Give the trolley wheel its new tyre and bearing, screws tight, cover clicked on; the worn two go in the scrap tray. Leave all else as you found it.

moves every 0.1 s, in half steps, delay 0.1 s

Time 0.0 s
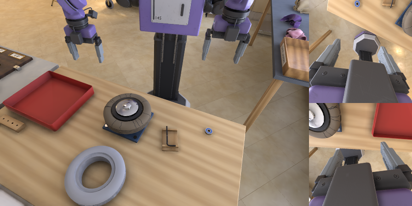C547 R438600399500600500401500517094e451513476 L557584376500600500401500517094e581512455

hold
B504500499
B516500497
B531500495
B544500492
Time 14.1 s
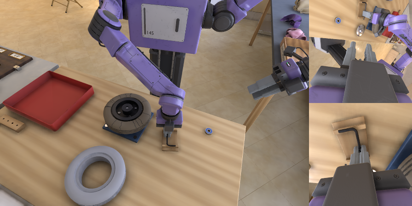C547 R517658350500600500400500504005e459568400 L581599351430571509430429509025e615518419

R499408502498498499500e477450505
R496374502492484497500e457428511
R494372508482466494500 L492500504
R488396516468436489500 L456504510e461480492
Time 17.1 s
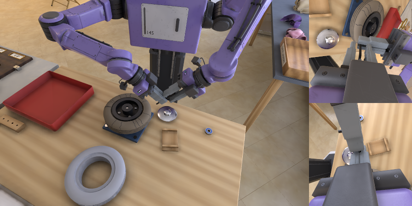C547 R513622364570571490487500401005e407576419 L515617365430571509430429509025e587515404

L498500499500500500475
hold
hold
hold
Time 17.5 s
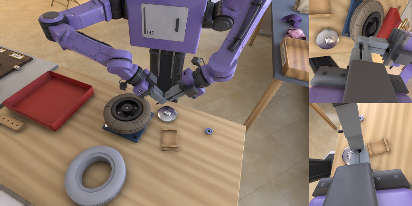C547 R513622364570571490487500401005e407576419 L515617365430571509430429509008e587515404

L500500500
hold
hold
R500500500500500500520
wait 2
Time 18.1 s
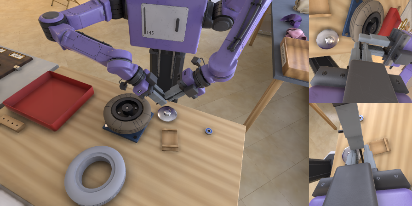C547 R513622364570571490486500401025e407576419 L515617365430571509430429509008e587515404

hold
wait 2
R467468506
R430440512502504501500
R391436518508516506500e437462571
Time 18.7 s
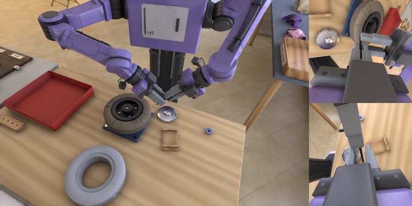C547 R511620364570571490486500401025e406576419 L515617365430571509430429509008e587515404

R370452527516532509500e432462589 L499500502498506496500
R356478532522546514500e429466602 L495500504484530481500e441484514
R348496537527556517500e438468608 L491502506471558462500
R344508539529562521500e444478610 L485502507458580448500
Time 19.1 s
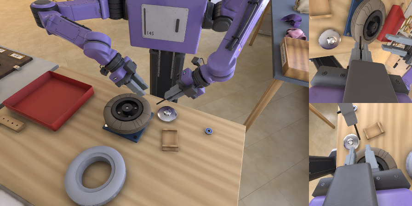C547 R491613368564575484469506405025e395570432 L515617365434574512428433517008e585515404

R342514539531564522500 L484504506453592439500
R340516541531566522500 L486502502452596436500
R343516540532566521500 L488502499451598438500e392500555
R343514540531566522500 L487500498453602442500e437506533
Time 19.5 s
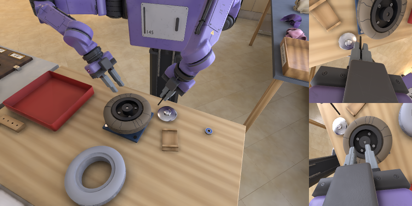C547 R466615374548585478438515423025e387567449 L512618366469594515432467566008e562510411

R342514542531566522500 L483498496456608451500e480510503
R341514543531566522500 L474496496465620470500e513512472
R343514545531566522500 L465496497478634486500
R343514545532566521500 L460496498490644497500
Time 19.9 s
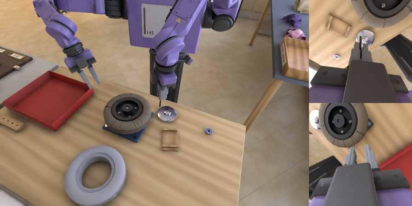C547 R441617380531593478414517452025e384568463 L509618366499600502480497598008e555512414

R344514546532566521500 L458498500496648499500
R341514546534566522500 L459498503499650502500
R343514547533564523500 L459500503500650500500
R342512549533564523500 L458500504500650500500
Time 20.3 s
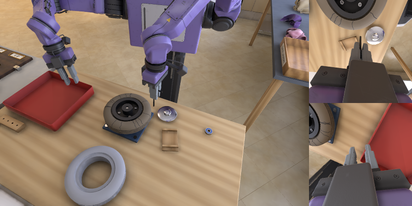C547 R417619387514598487402512488025e383570473 L502618366500600500557500582008e561515404

R350510548529562521500 L458500504499650502500
R388508536523546516500 L456498503499650502500
L456498503499650502500
L458500504500650500500
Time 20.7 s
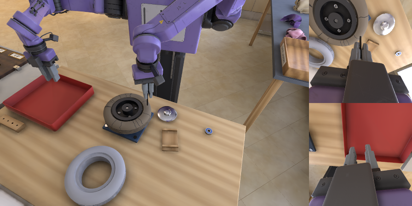C547 R396621393502600498402502518025e383571477 L496617367500600500599500514008e564522395

L459500503500652500500
R497500500500502503500 L460500504500652500500
L458500504502652501500
L458500504500650503500
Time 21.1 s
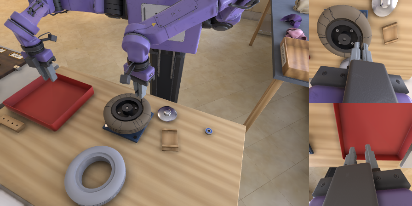C547 R394621394500600500402500521025e383571477 L489618367501600500577500436008e565531387

L460500504499644502500
L470500503499604502500
L484500501500560500500
L494500501500526500500
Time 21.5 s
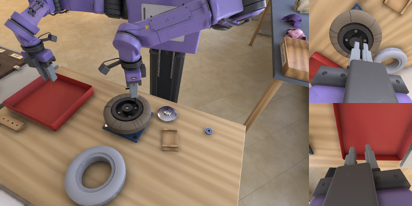C547 R394621394500600500402500522025e383571477 L483618367500600500517500402008e563540382

hold
hold
hold
L498518516
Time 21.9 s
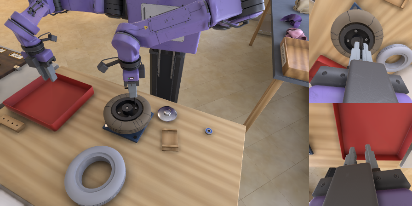C547 R394621394500600500402500522025e383571477 L483618368500600500510500401008e563541381

L498536530e495514494
L498550530
L498550520
L499536509
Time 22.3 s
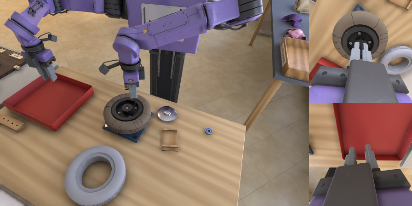C547 R394621394500600500402500522025e383571477 L482623371500600500511500401008e562543381

hold
hold
hold
hold
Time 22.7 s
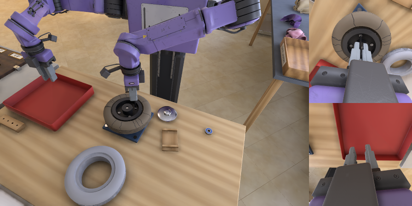C547 R394621394500600500402500522025e383571477 L482626372500600500511500401008e562545380

hold
L503500500
L503502500
L504504498
L501504498
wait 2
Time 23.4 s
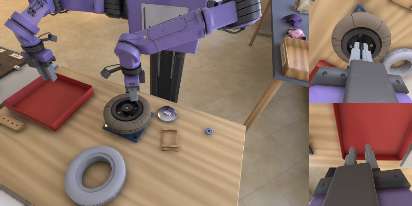C547 R394621394500600500402500522025e383571477 L483627372500600500511500401008e562545380

hold
L502506501
L502512501
L502512501
hold
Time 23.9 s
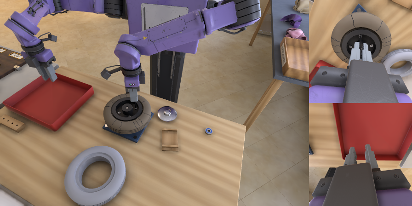C547 R394621394500600500402500522025e383571477 L483628372500600500511500401008e562545380

hold
hold
L501500498500452500500
L502500497500402500500
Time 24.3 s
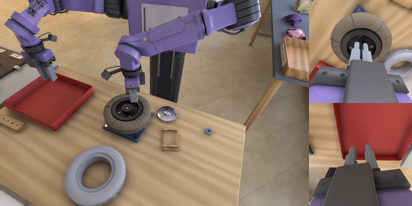C547 R394621394500600500402500522025e383571477 L483628372500600500511500401008e562546380

L502498497501362498500
L505498496500344500500
L505498496500338500500e471446541
L507498497500336500500
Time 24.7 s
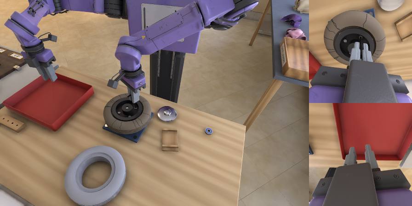C547 R393621394500600500402500522025e383571477 L483628371500600500573500432008e558539384

L507498497500336500500
L506498499498336499500
L504498501498336499500
L504498501498336499500
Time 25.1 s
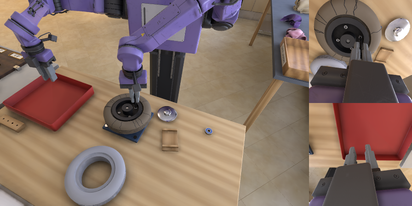C547 R394621394500600500402500522025e383571477 L484628371500600500599500515008e553531391

L503498502500336500500
L505498503500336500500e463474552
L503498502500336500500e473482542
L502498504498336499500e484490526
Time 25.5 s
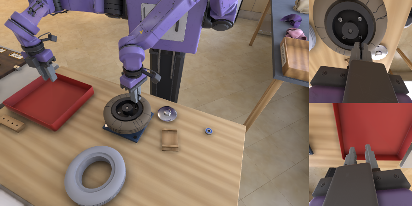C547 R393621394500600500402500522025e383571477 L484628372500600500550500586008e546525400

L502498504498336499500e491494513
L501498506500336500500e495496507
L499498504500336500500e498498503
L498498503500336500500e502502497
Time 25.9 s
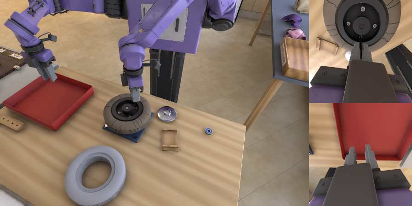C547 R393621394500600500402500522025e383571477 L484628372500600500465500594008e544523404

L497498505500336500500e502504494
L495498504500336500500e502502494
L494498501499336502500e500502497
L494498501500336503500e500502497
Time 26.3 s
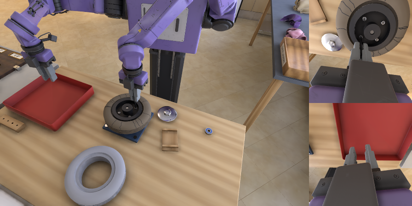C547 R394621394500600500402500522025e383571477 L484628373501600500405501531008e544523403

L496500499499336502500e500504497
L496498499500344500500e500504497
L496492499500384500500e505502496
L498486499502440501500e513500492
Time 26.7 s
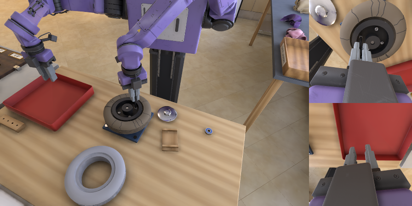C547 R394621394500600500402500522025e383571477 L483628373501600500415500448008e544524403

L502486501500520503500e527504475
L503490502500588500500e539514459
L506496502500632500500e544524448
L506500499500652500500
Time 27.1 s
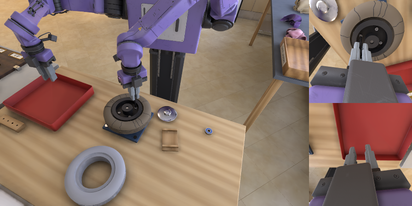C547 R394621394500600500402500522025e383571477 L483626373500600500410500457008e547525400

L506500499500658500500
L506500499500662500500
L506500499500662500500
L505500496500664500500e543552447
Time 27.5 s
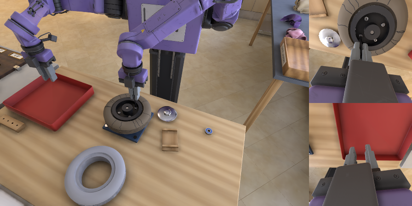C547 R394621394500600500402500522025e383572477 L484626373500600500409500541008e554530392

L503500495500664500500
L505500493500664500500e538562451
L502500494500662500500e533562457
L502500494500662500500
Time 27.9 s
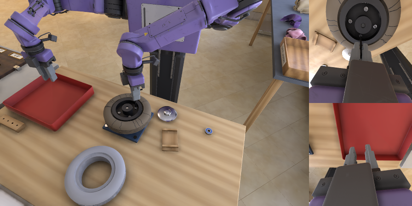C547 R394621394500600500402500522025e383571477 L484626372500600500474500597008e560538384

L499500494499664502500e524564466
L499500494499664502500
L497500493500664500500e519566474
L496500495500664500500
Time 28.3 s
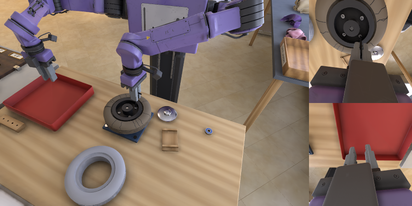C547 R394621394500600500402500522025e383571477 L484626372500600500559500581008e565548378

L495500497500664500500e510568480
L494500498500664500500
L497500498499664502500e510564485
L496500499499664502500
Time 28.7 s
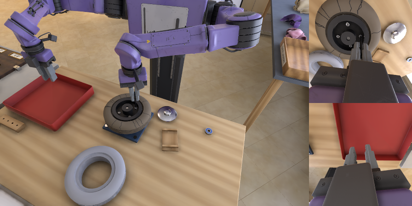C547 R394621394500600500402500522025e383571477 L483626371500600500600500505008e566558375

L496500502500664500500e501564491
L496500502500664500500
L497500505500664500500
L498500503500656500500e500554497
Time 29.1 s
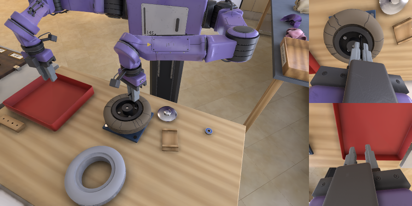C547 R394621394500600500402500522025e383571477 L483626371500600500566500425008e567567373

L498500503500614500500
L499500502500566500500
hold
hold
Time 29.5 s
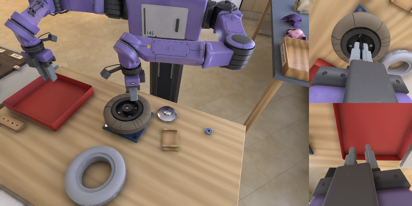C547 R394621394500600500402500522025e383572477 L483626372500600500513500401008e566574373

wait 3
L502500501
L500502503
L500508503
L502516501
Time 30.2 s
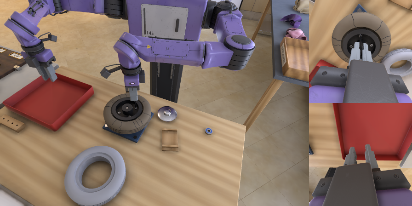C547 R394621394500600500402500522025e383572477 L483626372500600500511500401008e566575373

L502514501
hold
hold
hold
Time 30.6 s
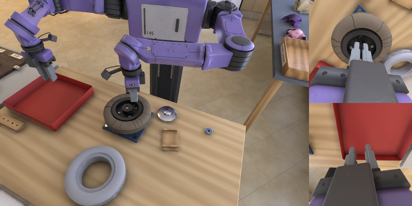C547 R394621394500600500402500522025e383572477 L483628372500600500511500401008e567576373

L501500498500452500500e503488500
L502498497500402500500
L502498497500362500500e504454501
L503498495500344500500
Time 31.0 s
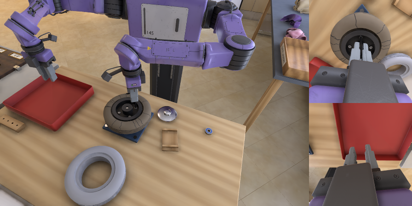C547 R394621394500600500402500522025e383571477 L483628372500600500530500405008e567574373

L503498495500338500500e499446504
L505498496500336500500
L504498498500336500500e499442509
L506498499500336500500
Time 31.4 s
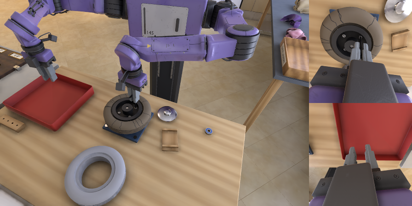C547 R394621394500600500402500522025e383571477 L483628371500600500592500460008e567565374

L504498501500336500500e493442513
L504498501500336500500
L506498502500336500500e487442518
L506498502500336500500
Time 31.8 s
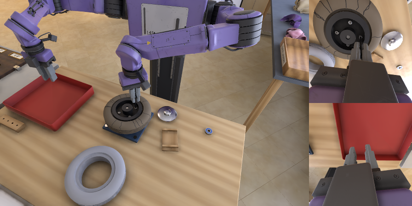C547 R394621394500600500402500522025e383571477 L484628371500600500589500546008e566556375

L505498503501336498500e484438526
L502498504501336498500
L501498506501336498500e474440533
L501498506498336499500
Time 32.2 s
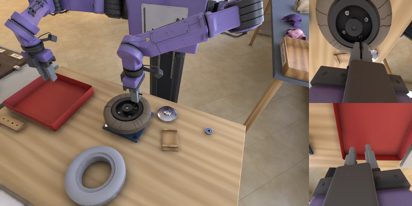C547 R394621394500600500402500522025e383571477 L484628372500600500520500598008e564546379

L499498504498336499500e469442539
L499498504500336500500
L498498503500336500500
L496498502500336500500e457448553
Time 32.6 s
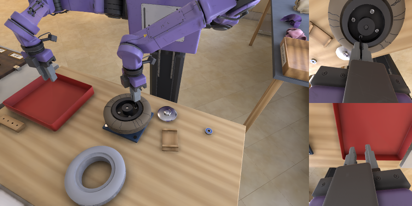C547 R394621394500600500402500522025e383571477 L484628373500600500436500577008e559536385

L496498499500336500500
L496498499500336500500e455460556
L495498497500336500500
L495496497500344500500
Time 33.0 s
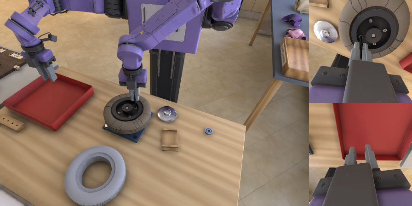C547 R394621394500600500402500522025e383571477 L483628373500600500400500498008e551528394

L497490498498386499500
L498484499497442500500e488484523
L500486500499520502500
L504492501500588500500
